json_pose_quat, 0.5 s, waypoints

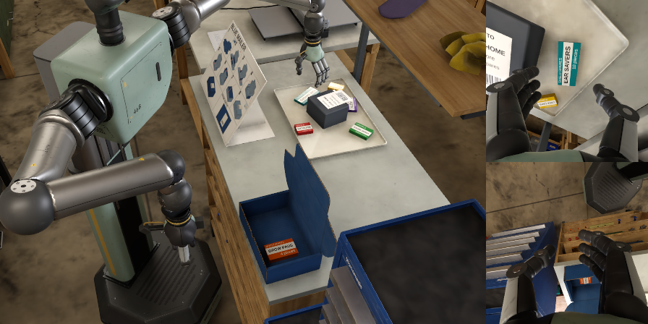R 398 -292 181, 0 1 -100, -58 82 1, 37, tips 0 -28 145, 23 26 146, 0 26 147, -23 27 147. L 409 670 104, 4 -2 -100, -95 32 -5, 86, tips 0 53 145, 23 -51 147, 0 -51 147, -23 -51 147. Base. Camera 831 -856 1225, -30 63 -72, 91 42 -1
{"right": {"position": [0.398, -0.292, 0.181], "rotation": [0.001, 0.302, -0.953, -0.003], "gripper": 0.037, "thumb": [0.000, -0.028, 0.145], "index": [0.023, 0.026, 0.146], "middle": [0.000, 0.026, 0.147], "ring": [-0.023, 0.027, 0.147]}, "left": {"position": [0.409, 0.670, 0.104], "rotation": [0.010, -0.582, 0.813, -0.021], "gripper": 0.086, "thumb": [0.000, 0.053, 0.145], "index": [0.023, -0.051, 0.147], "middle": [0.000, -0.051, 0.147], "ring": [-0.023, -0.051, 0.147]}, "base": [0.000, 0.000, 0.000]}

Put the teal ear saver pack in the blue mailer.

{"right": {"position": [0.397, -0.293, 0.181], "index": [0.023, 0.027, 0.146], "middle": [0.000, 0.027, 0.147]}, "left": {"position": [0.412, 0.668, 0.057], "rotation": [0.010, -0.585, 0.810, -0.019], "gripper": 0.076, "thumb": [0.000, 0.046, 0.145], "index": [0.023, -0.046, 0.147], "middle": [0.000, -0.047, 0.147], "ring": [-0.023, -0.046, 0.147]}}
